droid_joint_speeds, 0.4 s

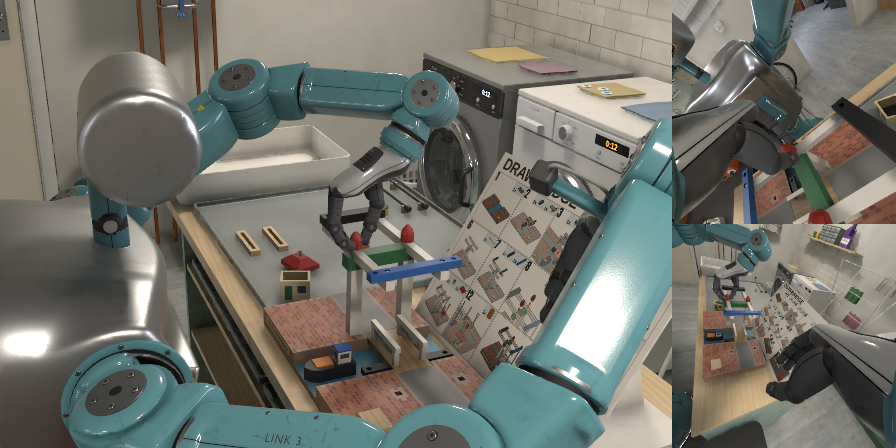R joints 123 55 -67 77 122 -97 -1, 507 -275 291, -27 27 -93, 71 71 0, 32, tips 15 23 124, 21 70 125, 4 70 125. L joints 135 19 -110 69 150 -115 -124, 474 142 187, 0 0 -100, 100 5 0, 11, tips 15 -33 124, 21 -59 125, 3 -60 125. Torso joints 181. Base. Camera 45 -857 673, 34 85 -39, 93 -37 1

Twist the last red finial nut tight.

[0.05, 0.01, -0.09, 0.01, 0.04, 0.03, -0.01, 0.67, 0.000, 0.000, 0.000, 0.000, 0.000, 0.000, 0.000, 0.000, 0.000, 0.51, -0.49, -0.93, 0.04, 0.20, 0.03, -1.50, 1.00, -0.001, 0.033, 0.010, 0.002, -0.019, 0.007, -0.001, -0.012, 0.005, 0.002, 0.000, 0.000, 0.000]
